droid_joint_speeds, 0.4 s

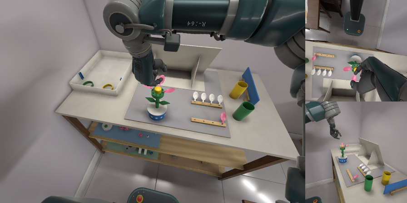R joints 115 9 -92 100 -81 98 119, 467 54 307, 71 -42 -57, -50 27 -82, 9, tips 15 29 124, 16 64 126, 6 44 74, -10 41 66, -21 40 59. Torso joints 664. Base. Camera 128 15 579, 62 13 -78, 21 -98 0

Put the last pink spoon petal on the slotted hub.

[-0.17, 0.55, 0.03, 0.55, -0.27, -0.26, -0.98, 0.90, 0.000, 0.000, 0.000, 0.000, 0.000, 0.000, 0.000, 0.000, 0.000, 0.000, 0.000, 0.000, 0.000, 0.000, 0.000, 0.000, 0.000, 0.000, 0.000]
